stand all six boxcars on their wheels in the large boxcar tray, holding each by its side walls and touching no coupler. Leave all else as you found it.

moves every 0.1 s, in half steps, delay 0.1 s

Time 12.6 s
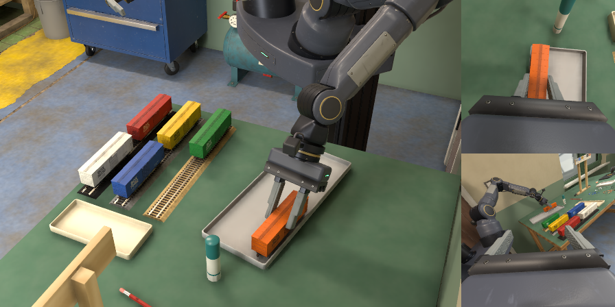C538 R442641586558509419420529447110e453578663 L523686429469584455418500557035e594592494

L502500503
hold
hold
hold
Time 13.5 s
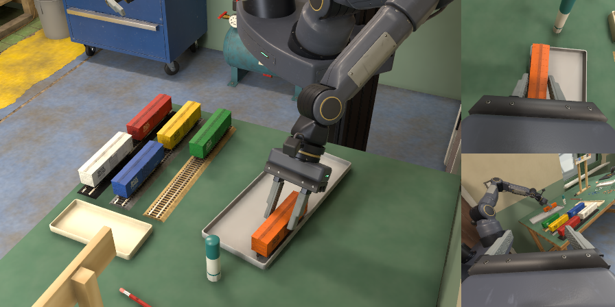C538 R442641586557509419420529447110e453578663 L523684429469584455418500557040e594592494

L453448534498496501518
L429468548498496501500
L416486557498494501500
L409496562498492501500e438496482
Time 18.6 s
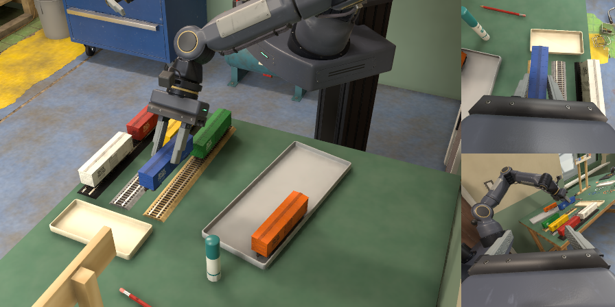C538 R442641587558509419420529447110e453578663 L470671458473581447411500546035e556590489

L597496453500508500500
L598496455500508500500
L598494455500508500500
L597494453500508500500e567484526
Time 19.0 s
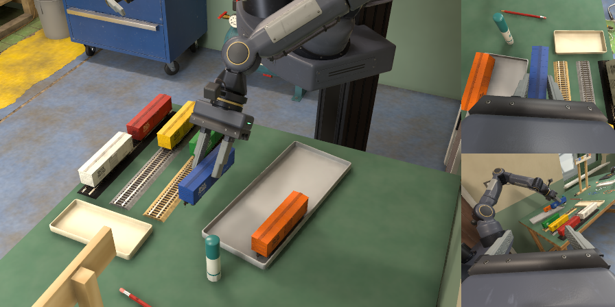C538 R442641587558509419420529447110e453578663 L490671447470581449414500551035e574584493

L595494455500508500500e563492524
L578496464500506500500
L556496475
L528496488
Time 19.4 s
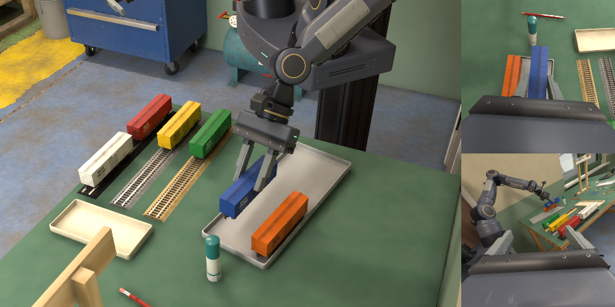C538 R442641587558509419420529447110e453578663 L511671437467581451417500556035e589581499

hold
hold
hold
L501498502500502500500
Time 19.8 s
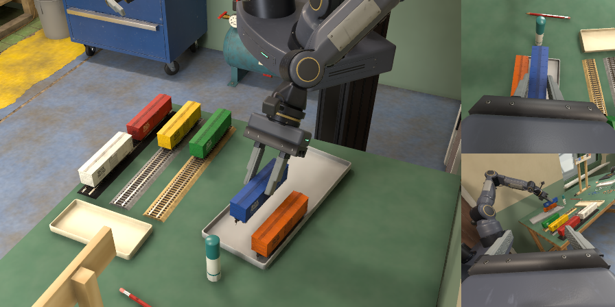C538 R442641587558509419420529447110e453578663 L513670436467581451417500556035e589581499

hold
hold
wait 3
L499498506
hold
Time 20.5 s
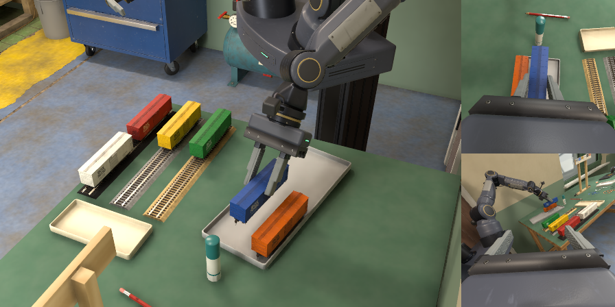C538 R442641587558509419420529447110e453578663 L513671436466581452418500557035e589581499

hold
hold
L500532503
L498564504
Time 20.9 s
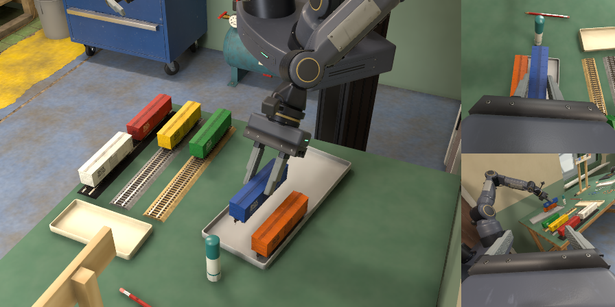C538 R442641587558509419420529447110e453578663 L512671436466581452418500557035e589581499

L497568502
L500548503
L502528503
L502512503500500500510
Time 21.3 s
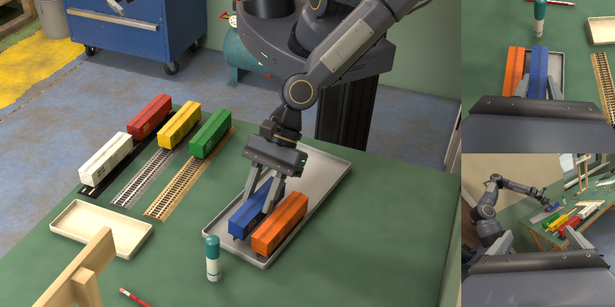C538 R442641586558509419420529447110e453578663 L512685436466581452418500557035e587590493

L501500502500500500505
hold
hold
hold
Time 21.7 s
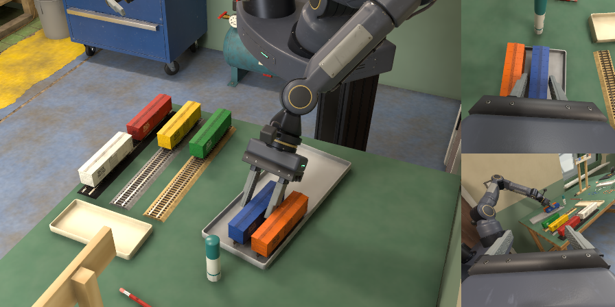C538 R442641587558509419420529447110e453578663 L512685436466581452418500557040e587590493

hold
hold
hold
L501466502e505482511
L496436505
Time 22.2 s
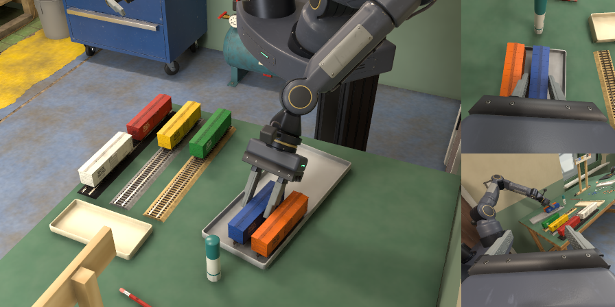C538 R442641586558509419420529447110e453578663 L512683436466581452418500557040e588589494

L478432518
L455450530498496501518
L431470541498494501500
L417486552500494500500
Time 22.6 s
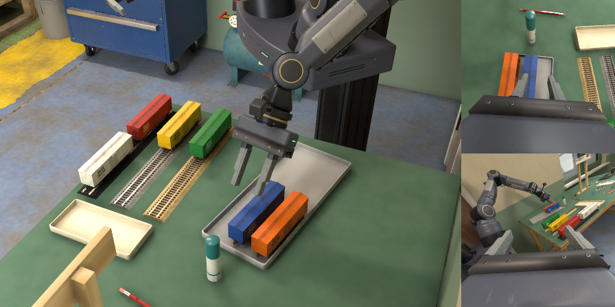C538 R442641587558509419420529447110e453578663 L505673440467580451417500556040e585582497

L410496556500494500500e441518476
L411500558499494498500e439524472
L411500558500494500500e431526475
L412498555498494501500e427524480
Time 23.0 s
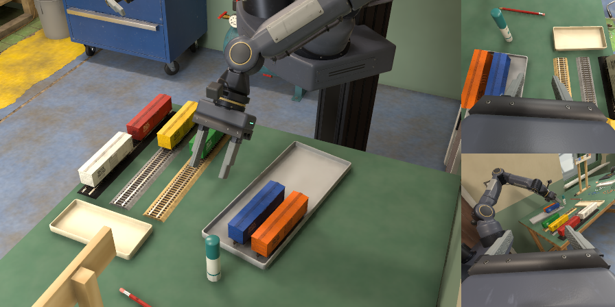C538 R442641587558509419420529447110e453578663 L486672452469581449415500552058e573585492

L410498556498494501500e420528483
L412498555498494501500e416528489
L411500558500494500500e412530494
L411500558500494500500
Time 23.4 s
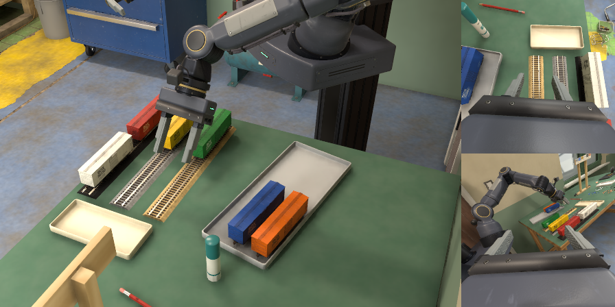C538 R442641587557509419420529447110e453578663 L467672464471580447412500548058e557590489

L412498555500494500500
L410498556498494501500
L413500557498494501500
L416500555498494501500
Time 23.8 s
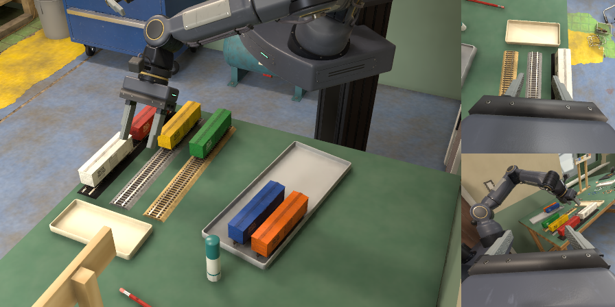C538 R441641587557509419420529447110e453578663 L448673476474580446410500544058e537596491

L432498543500496500500
L455498530500498500500
L479498515
hold
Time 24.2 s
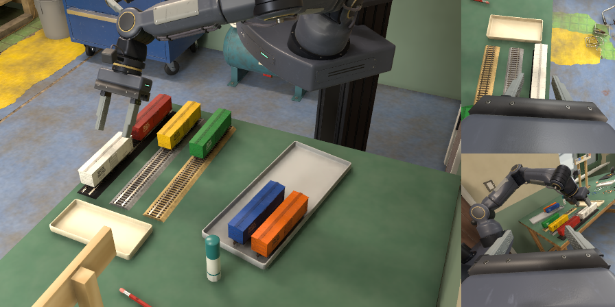C538 R441641587558509419420529447110e453578663 L435673484476580445409501541058e522600496

hold
hold
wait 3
L502498499
hold
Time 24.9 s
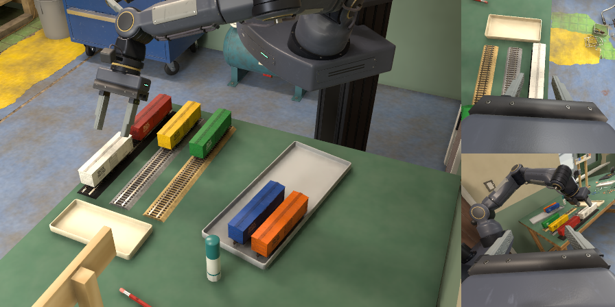C538 R441641587558509419420529447110e453578663 L435673484475580445409500542058e521600497

hold
L503498500
hold
L500502497
L492530479e491530494
L485558462e484552492
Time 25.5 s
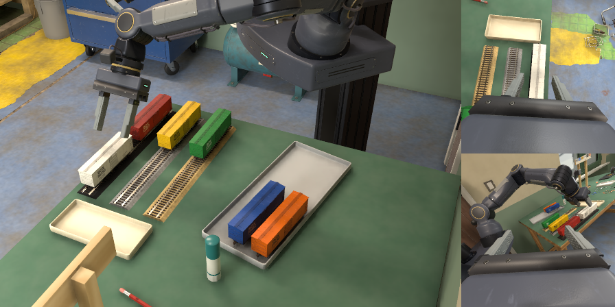C538 R442641587558509419420529447110e453578663 L435674483475580445409500542058e521600497

L487556460
L493532476498498501474
L497512490
L499504498
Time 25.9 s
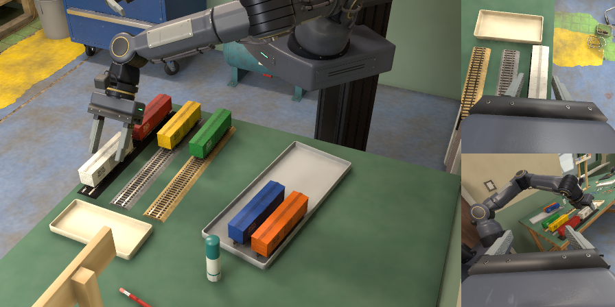C538 R441641587557509419420529447110e453578663 L432684477476580445409500541058e519609496

hold
hold
hold
hold
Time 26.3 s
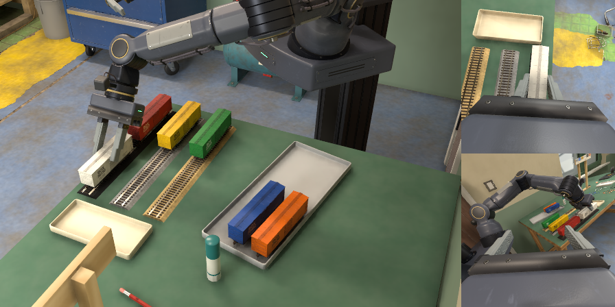C538 R441641587558509419420529447110e453578663 L432684476476579444409500541035e518609496

L503498500
L503498500500500500496
hold
hold
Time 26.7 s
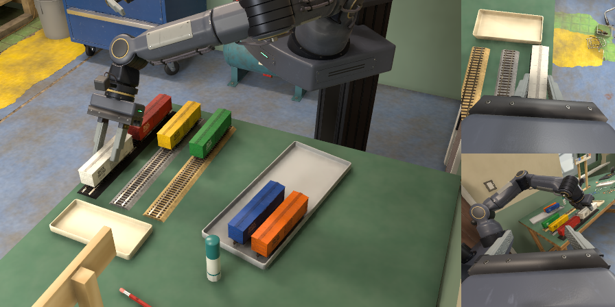C538 R441641587558509419420529447110e453578663 L432684476476579444409500541035e518609496

L501480502
L504462499
L521446492500502500500
L543442482500504500500
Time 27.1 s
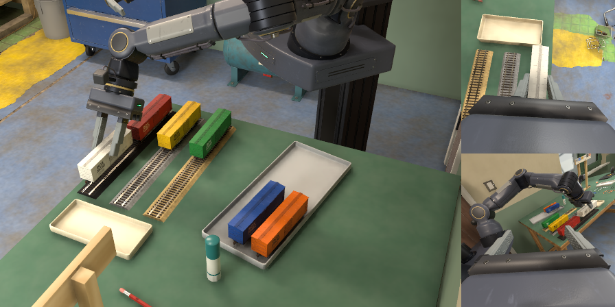C538 R441641587558509419420529447110e453578663 L432679476476580445409500541035e519607496

L570456470500506500500
L587476463500506500500
L596490456500506500500e593472476
L596492456500506500500
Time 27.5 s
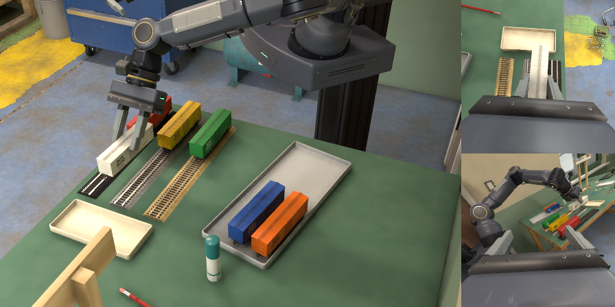C538 R442641587558509419420529447110e453578663 L447672469473579446411500545035e533598492

L598496458500508500500
L598496458500508500500
L598496458500506500500
L594496460500506500500e583476507
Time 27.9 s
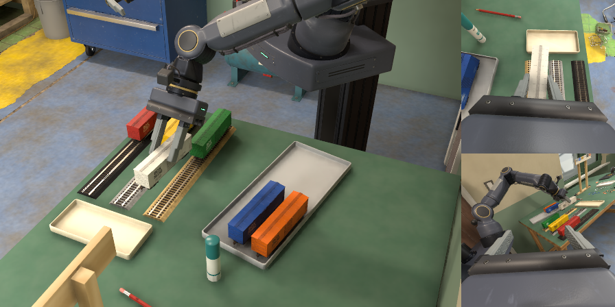C538 R442641587558509419420529447110e453578663 L468671459470579447413500550035e554591489

L598496458500508500500
L598496458500508500500
L596496459500506500500
L593494458500506500500
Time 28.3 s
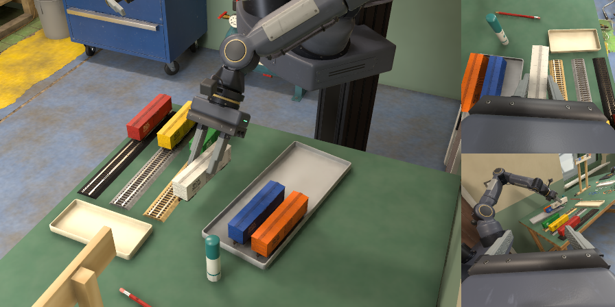C538 R442641587558509419420529447110e453578663 L488671450467580449416500554035e572585492

L576494468
L551496479499504498500e534494513
L526498489e518502504
L510498497500500500500
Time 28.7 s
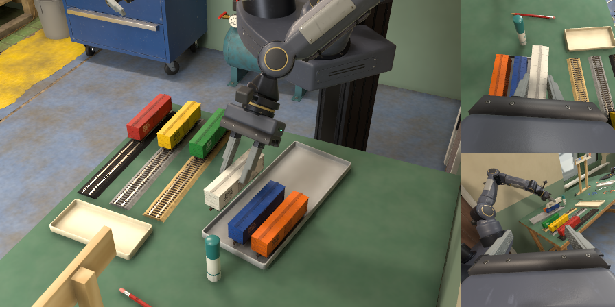C538 R442641587558509419420529447110e453578663 L502671443466580450418501557035e583581497

hold
hold
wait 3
L500498503
hold
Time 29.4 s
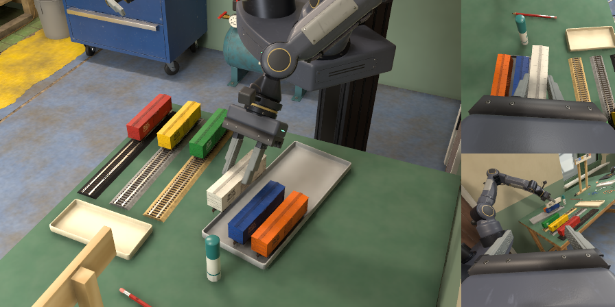C538 R442641587558509419420529447110e453578663 L502671443466580450418500557035e584581497

hold
hold
L500532503
L498564504
L498568504
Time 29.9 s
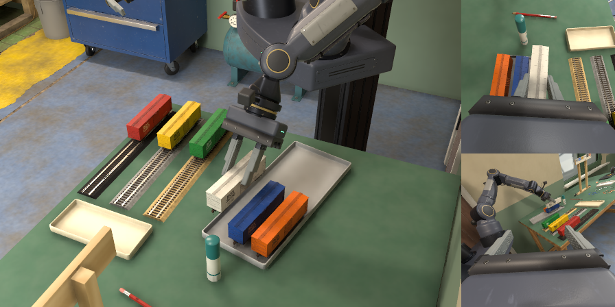C538 R442641587558509419420529447110e453578663 L502673443466580450418500557035e583583496

L502550503
L502528503
L501512502500500500510
L501502502500500500505
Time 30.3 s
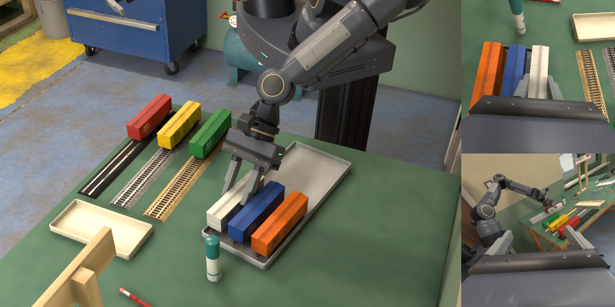C538 R442641586558509419420529447110e453578663 L502685444466580450418500557035e582591491

hold
L502498503
hold
hold
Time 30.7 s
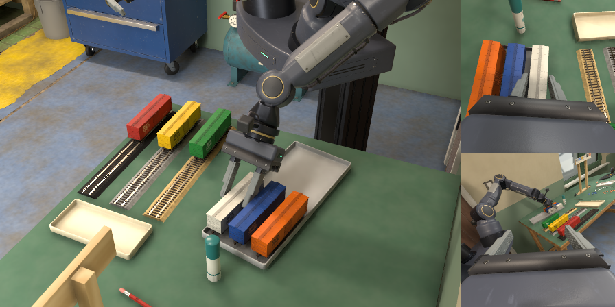C538 R442641587558509419420529447110e453578663 L502685444466580450418500557040e582592491

hold
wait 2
L501466502e501478512
L499436506e503454525
L497432527500498500500
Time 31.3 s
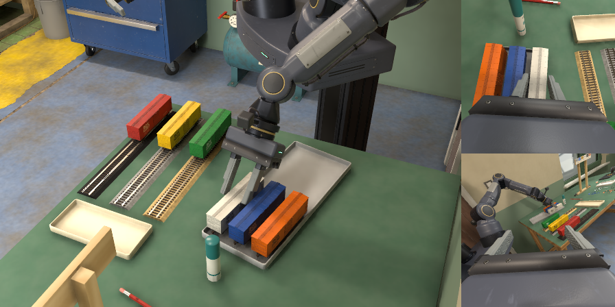C538 R442641586558509419420529447110e453578663 L502679444466580450418500557040e583587493

L493452552502496499518
L486474576502494499500
L482488592502492499500
L481496597503492498500
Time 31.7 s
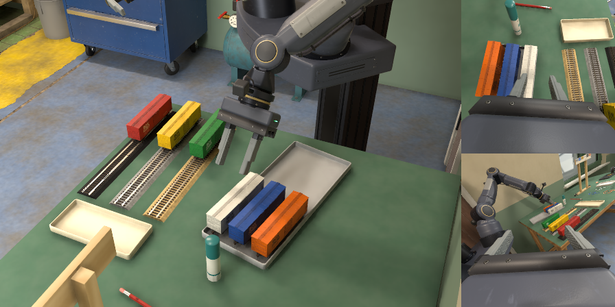C538 R442641587558509419420529447110e453578663 L500673456468580450416500554053e581580497

L481498602504492499500e475498496
L481500602504492499500
L483502598503490498500
L482502599503492498500
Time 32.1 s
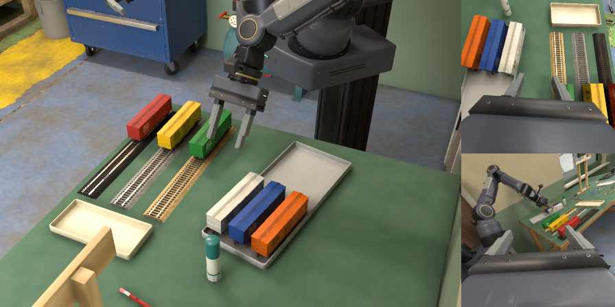C538 R442641587558509419420529447110e453578663 L495672479472582450412500548058e574578497

L483502600503492498500e445514485
L483500598502492499500e437520484
L483502593502492499500e429520486
L486500576502494499500e435516492
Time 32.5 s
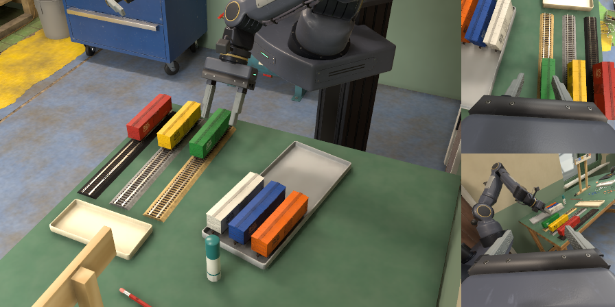C538 R442641587558509419420529447110e453578663 L492673497476583449410500543058e564580495

L491500556502496499500e451516493
L498500528e475508496
L500500510
hold
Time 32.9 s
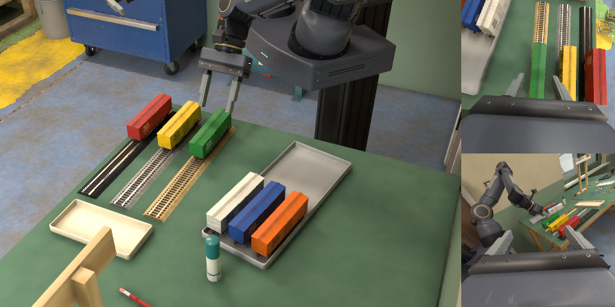C538 R441641587558509419420529447110e453578663 L490673507478583449409500541058e554583493

hold
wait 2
L494530482
L486560463
L486556466
